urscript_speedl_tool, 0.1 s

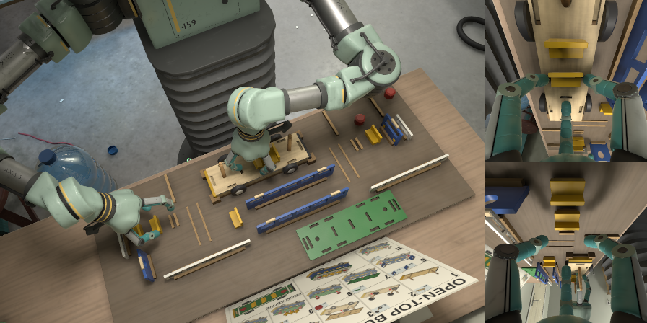R -282 823 270, 40 90 16, 9 -21 97, 64, tips 0 -40 147, 35 20 146, -35 20 146. L -57 846 414, -8 100 -2, 79 5 -61, 56, tips 0 39 146, 34 -20 147, -27 -15 145. Base. Camera 914, -8 89 44, 100 9 0

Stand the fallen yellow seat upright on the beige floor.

speedl(in_tool([0.000, 0.000, 0.000, 0.00, 0.00, 0.00]), a=5) # right
rq_move(139) # right
set_thumb([0.000, 0.000, 0.000]) # right
set_index([0.000, 0.000, 0.000]) # right
set_middle([0.000, 0.000, 0.000]) # right
speedl(in_tool([0.024, 0.009, -0.020, 0.29, -0.47, 0.00]), a=5) # left
rq_move(147) # left
set_thumb([0.000, 0.000, 0.000]) # left
set_index([0.000, 0.000, 0.000]) # left
set_middle([-0.012, -0.009, 0.007]) # left
set_base([0.000, 0.000, 0.00])
